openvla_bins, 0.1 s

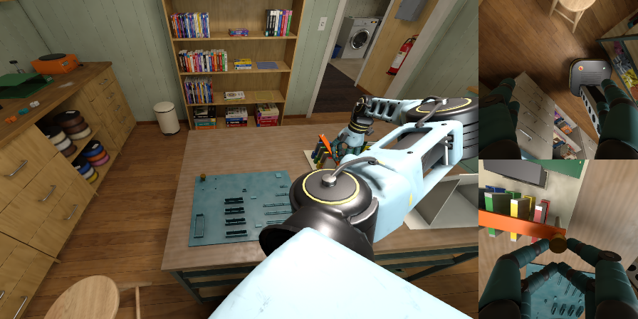R 406 -9 736, -8 74 67, 32 66 -68, 19, tips 18 -18 130, 19 17 131, -19 5 127, -19 -7 127. L -409 471 133, 0 72 70, 58 -57 59, 112, tips 19 66 131, 19 -66 131, -19 -66 131, -19 66 131. Base. Head -55 44. Camera 661, 0 -72 -70

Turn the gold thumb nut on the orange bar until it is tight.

129 126 130 128 159 158 10 128 128 128 128 128 128 128 128 128 128 128 128 128 128 128 128 128 128 255 128 128 128 128 128 128 128 128 128 128 128 128 128 128 128 128 128
